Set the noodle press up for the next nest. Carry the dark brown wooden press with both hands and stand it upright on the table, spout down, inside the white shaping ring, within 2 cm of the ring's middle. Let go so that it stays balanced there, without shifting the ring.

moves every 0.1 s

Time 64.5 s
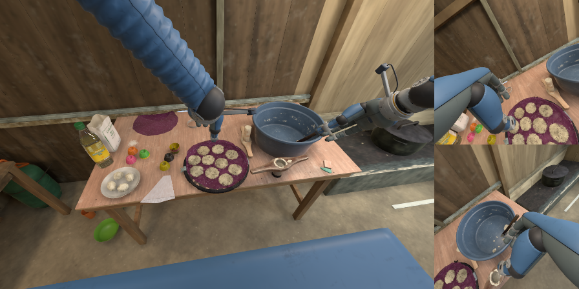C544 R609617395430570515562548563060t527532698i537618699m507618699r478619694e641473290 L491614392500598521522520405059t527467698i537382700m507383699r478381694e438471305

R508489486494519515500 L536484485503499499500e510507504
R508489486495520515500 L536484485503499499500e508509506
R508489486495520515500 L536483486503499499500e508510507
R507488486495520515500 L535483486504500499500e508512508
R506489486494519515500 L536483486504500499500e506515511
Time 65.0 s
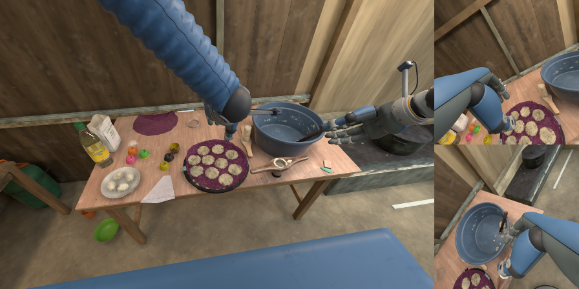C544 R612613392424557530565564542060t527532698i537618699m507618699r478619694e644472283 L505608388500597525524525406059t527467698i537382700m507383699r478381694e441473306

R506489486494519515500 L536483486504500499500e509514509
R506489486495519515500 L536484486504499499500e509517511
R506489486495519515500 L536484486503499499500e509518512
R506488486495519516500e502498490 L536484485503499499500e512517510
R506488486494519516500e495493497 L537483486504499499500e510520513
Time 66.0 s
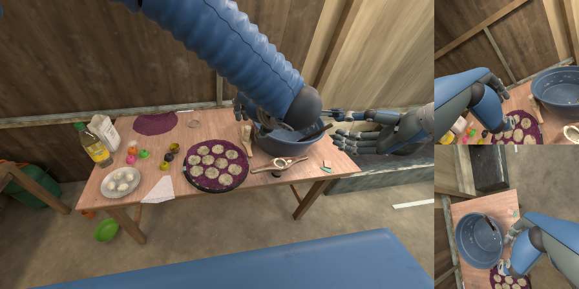C544 R617604384430533564544590501060t527532698i537618699m507617699r478619694e641465274 L532597379500594535527533410059t527467698i537382700m507383699r478381694e449483311

R505488487495519514500e480486509 L535484486504499499500e520524509
R504489487495517513500e481487509 L533485487504500499500e520522507
R503490489496515512500e481489511 L528487489503500499500e520517504
R502492491496512510500e482491514 L522489491503500499500e519511500
R500493494498508507500e484493517 L516492493
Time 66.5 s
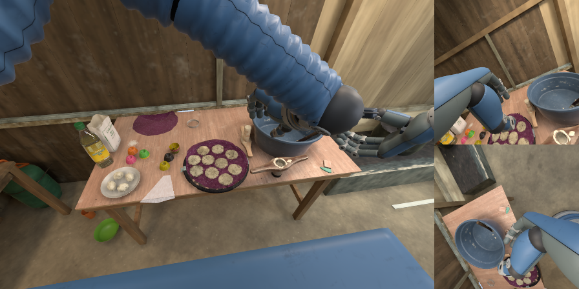C544 R619600381440527576528595488060t527532698i537618699m507617699r478619694e634459274 L543591375500592539528537411059t527467698i537382700m507383699r478381694e456488313

R500495496499505504500
hold
L501498498
R499498498
hold
hold
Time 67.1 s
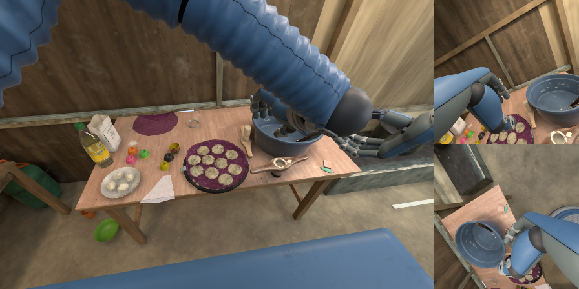C544 R619600381442526577525596486060t527532698i537618699m507617699r478619694e631458275 L545591374500592539528538412059t527467698i537382700m507383699r478381694e458488312

hold
hold
R498497498 L498497498
R498496497 L498496498
hold
L498497498
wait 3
R499500499 L499500498
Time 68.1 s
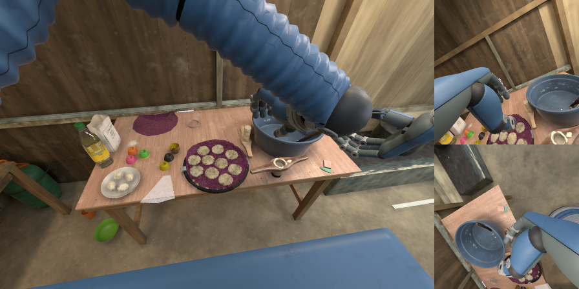C544 R619599380442526577525596486060t527532698i537618699m507617699r478619694e631457275 L545591374500592539528538412059t527467698i537382700m507383699r478381694e457488312

R498504498e498509510 L499504498e503510501
R498510498e498514510 L499510498e503516501
R499516498e498521509 L499517498e503523501
R499522499e501528507 L499523499e504529501
R499528499500500500500e504534507 L499528499e504533502
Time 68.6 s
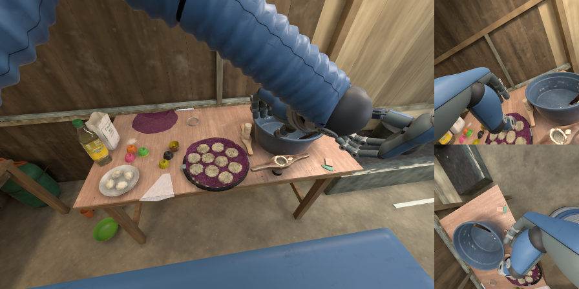C544 R619600380442526577525596486060t527532698i537618699m507617699r478619694e630456276 L545591374500592539528538412059t527467698i537382700m507383699r478381694e457487312

R499534499e508539507 L499534499e505537502
R499535498e508540507 L499535498e505538502
R499533498e506538506 L499533498e505537502
R499530498e503535507 L499530498e504535501
R498527498e500533507 L499527498e503533501
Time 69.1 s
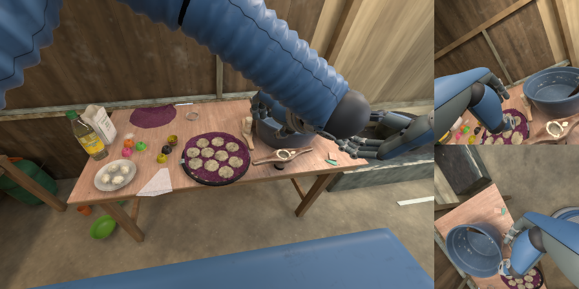C544 R619601380442526577525596486060t527532698i537618699m507617699r478619694e632457275 L545592374500592539528538412059t527467698i537382700m507383699r478381694e458488313

R498527499e500533508 L498528499e503534501
R499527499e499532508 L499527499e503534501
R499528499e500534508 L499529499e503534501
R499530499e501535508 L499530499e504535501
R499529498e501534507 L499529499e503535501
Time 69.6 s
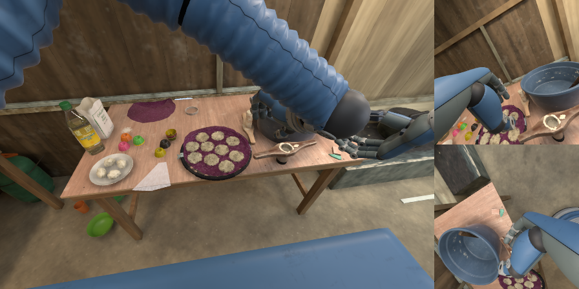C544 R619601381442526577525596486060t527532698i537618699m507617699r478619694e632457276 L545592374500592539528538412059t527467698i537382700m507383699r478381694e458488313

R499529498e502535507 L499529499e504535501
R499528498e501533507 L499528499e503534501
R499527499e500532507 L499527498e503533501
R499527499e500533507 L499528498e503533501
R499527499e500533507 L499528498e503534501
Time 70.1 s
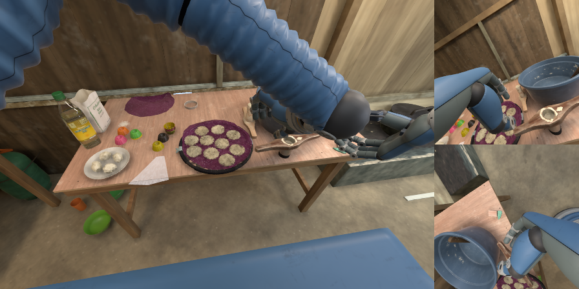C544 R619601381442526577525596486060t527532698i537618699m507617699r478619694e632457276 L545592374500592539528538412059t527467698i537382700m507383699r478381694e458488313

R499528499e500533507 L499528499e503534501
R499529499e501534507 L499529499e503534501
R499529499e501534507 L499529499e503534501
R499528499e501534507 L499528499e503534501
R499527498e500533507 L499528499e503534501
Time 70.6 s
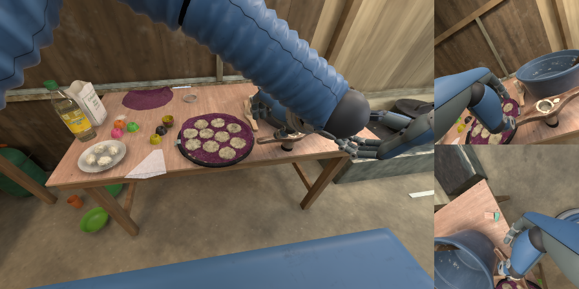C544 R619601381442526577525596486060t527532698i537618699m507617699r478619694e632457276 L545592374500592539528538412059t527467698i537382700m507383699r478381694e458488313

R499527498e501533507 L499528499e503534501
R499526498e499532507 L499527499e503533501
R499523499e496529507 L499523499e502531500
R499518499e494524507 L499518499e501526500
R499511499e495517507 L499510498e501519500
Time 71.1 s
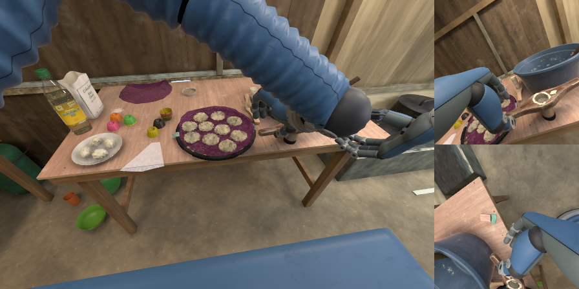C544 R619600381442526577524596486060t527532698i537618699m507617699r478619694e631457276 L545591375500592539528538412059t527467698i537382700m507383699r478381694e458488313

Re497511507
L499501498
hold
hold
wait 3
R496501504t500505500i500496500m500495500r500495500e498505516 L499501500t500496500i500505500m500505500r500505500
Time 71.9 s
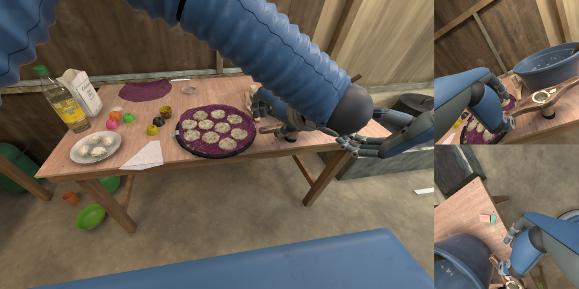C544 R619599381442526577525596486060t527532698i537618699m507617699r478619694e630457276 L545590374500592539528538412059t527467698i537382700m507383699r478381694e458488313

R492504510e493505526 L499504502
R485508520i500496500m500495500r500495500e485507542 L500509504t500496500i500505500m500505500r500505500e503518510
R480511527500499500500t500504500i500496500m500495500r500495500e476508553 L500515507500499500500t500496500i500505500m500505500r500505500e501528516
R476511532i500496500m500495500r500495500e471509556 L500520508i500505500m500505500r500505500e501534518
R475509533t499504500i500496500m500495500r500495500e474510549 L499523510t499496500i500505500m500505500r500505500e500537519
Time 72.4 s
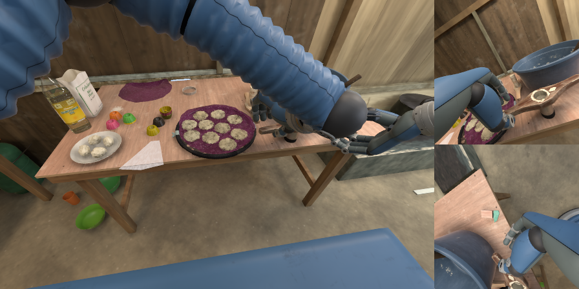C544 R615603388441526577525596487047t527538698i537612699m507609699r478610694e624458288 L545594376500592539528537412045t527462698i537390700m507391699r478390694e457494316

R475505530t499504500i500496500m500495500r500495500e481510537 L499523509t499496500i500505500m500505500r500505500e499536517
R479502525t500504500i500496500m500495500r500495500e488509527 L499520507t500496500i500505500m500505500r500505500e499533515
R484499518t500504500i500496500m500495500r500495500e492507520 L499515505t500496500i500505500m500505500r500505500e499526511
R489498512t500504500i500496500m500495500r500495500e495506515 L500510503t500496500i500505500m500505500r500505500
R493498506t500504500i500496500m500495500r500495500e497505511 L499505502t500496500i500505500m500505500r500505500
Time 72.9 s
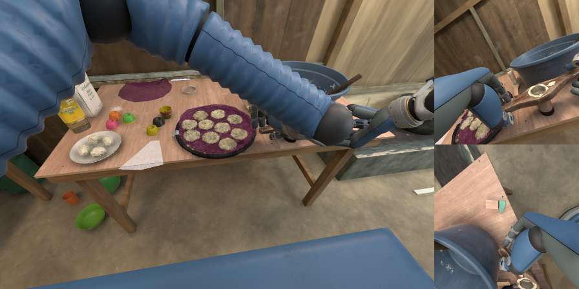C544 R607604397441526577525596486034t526543698i537606699m507602699r478603694e619460297 L546602379500592539529537412032t527456698i537398700m507398699r478397694e457504321

Rt500505500i500496500m500495500r500495500e499505509 Lt500495500i500505500m500505500r500505500
Rt500505500i500496500m500495500r500495500 Lt500495500i500505500m500505500r500505500
Rt500505500i500496500m500495500r500495500 L499499499t500495500i500501500m500505500r500505500
Rt500505500i500496500m500495500r500495500 Lt500501500m500505500r500505500
Rt500505500i500496500m500495500r500495500 Lm500505500r500505500
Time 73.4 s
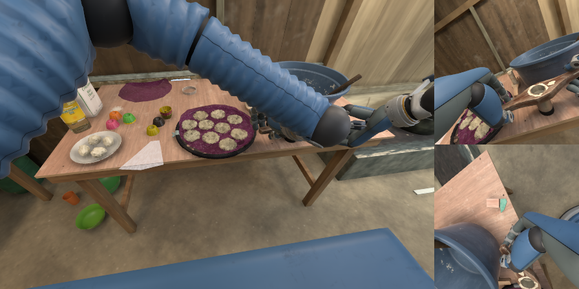C544 R606604398441526577525596486021t527550698i537599699m507594700r478595694e618460297 L546603380500592539529538412023t527452698i537401700m507406700r478405694e457505321

Rt500499500i500496500m500499500r500495500 Lt500493499i500505499m500501500r500504500
Ri500496500r500495500 Lt501480495i500511497m500502498
Rt500499499i500496500m500501499r500499500 Lt503469491i500516495m500505497
Ri500496500 Lt503468489i500518494m500508496
Ri500499500 Lt503469490i499519494r500501500
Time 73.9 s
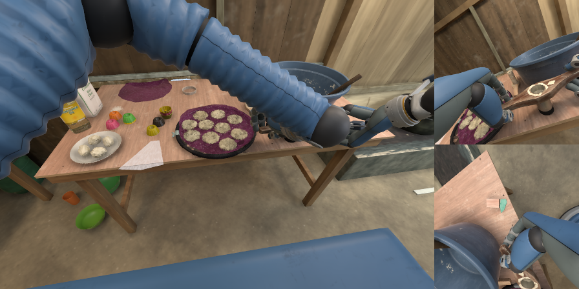C544 R606605398441526577525596486019t527549698i537594700m507594699r478591694e618460297 L545603380500592539529537412019t527449698i537402700m507406699r478409694e456505321

Rt501512497i500495498m500496499r500498499 Li499520493m501509496
Rt502524494i500489496m500493498r500496499
Rt503532490i500484494m500491497r500495498
R499497498t503529490 L499497498
R499494496t502529490i499483494m501491496r501494498 L499494496
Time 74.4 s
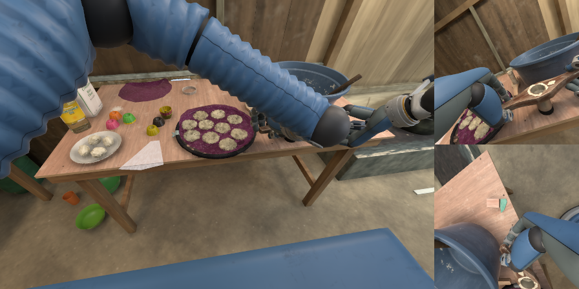C544 R606604398441526577525596487014t527553697i537593699m507593699r478590694e619460297 L546603380500592539529537412019t526449698i537402700m507406699r478410694e456505321

R498488492r501495498 L498488492
R494477486 L494477485
R488466480 L488465479
R479453477 L479453478
R470443478499501500500 L469444479500501500500
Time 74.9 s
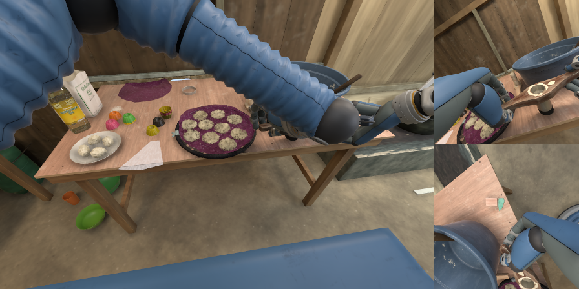C544 R604597393441526577525596487014t527553697i537593699m508592699r478590694e613453291 L543595375500592539528538412018t526449698i537402700m507406699r478410694e453499319

R460439486 L459440490500501500500
R453440497499502500500 L452440501500502500500e443467493
R448445510 L447445514e436473494
R446451521500502501500 L444451526500502500500
R445458529500502501500 L444457535500502500500
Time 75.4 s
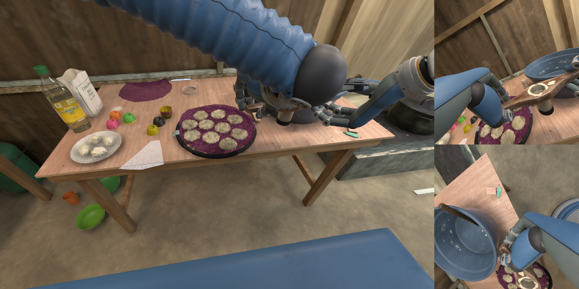C544 R589576393444527578525596485014t527553697i537593699m508592699r478590694e588440281 L527574376502592539527537411018t527449698i537402700m507406699r478410694e432486317

R445464536500502501500 L443463542500502500500
R445470541501502501500e442501517 L443469546500502500500
R445475545501502501500e445506522 L444474550501502500500
R445480548501502501500 L444480554501502500500
R446484550500502501500 L445484556502502500500e449512498
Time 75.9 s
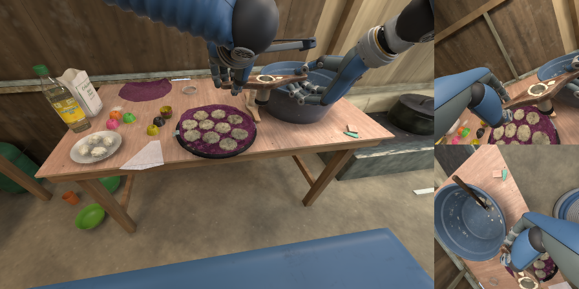C544 R569565407446527580525596485014t527553697i537593699m508592699r478590694e565439283 L507564393503593538524536410018t527449698i537402700m507406699r478410694e409483314

R447488552500502501500 L446489558502502500500e453516500
R448492553500503501500 L447491559502502500500e457519501
R448495554 L447495559502502500500
R448498555501502500500 L447498560502502500500
R449501556501502500500 L448501560
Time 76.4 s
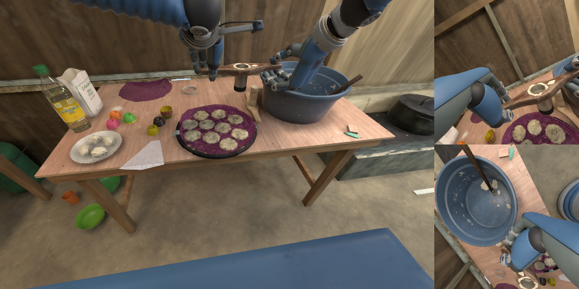C544 R551563427448527581524596483014t527553697i537593699m508592699r478590694e548446293 L488561414503593537520536409018t527449698i537402700m507406699r478410694e394488312

R449504556501502500500 L448503561503502499500e473526505
R449507555501502501500e473534542 L449506561503502499500e477529507
R450510555501503501500e483534543 L449509561e480531508
R450512555e487536544 L450512561503502500500e485531509
R451514555e488539545 L451514560e489532511
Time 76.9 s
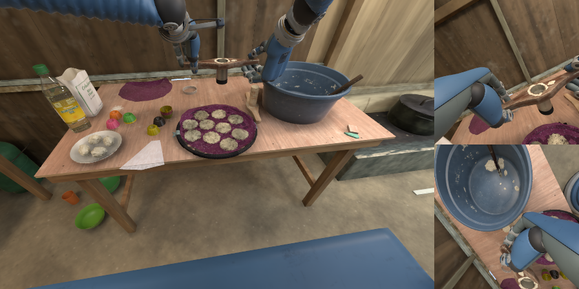C544 R533566448451527583524596483014t527553697i537593699m508592699r478590694e538456305 L470564437505593537518535408018t527449698i537402700m507406699r478410694e385496313

R451516555501502501500e484545546 L451516560503502500500
R451518555e484549547 L452518559
R452521554501502501500e482554547 L452521558
R452523554501502500500e483558547 L452523557503501499500
R453526553e483564547 L453526557
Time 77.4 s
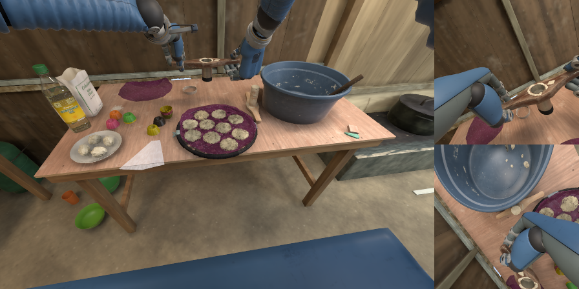C544 R515573469452527584523596482014t527553697i537593699m508592699r478590694e531471319 L452572459506593536516535408018t527449698i537402700m507406699r478410694e384506317

R454528553501502501500e483571546 L454528556
R454531551501502501500e486576546 L454530555504500500500
R455533550e488583545 L455532553
R458534546 L458533548504500501500
R461533541 L462532542
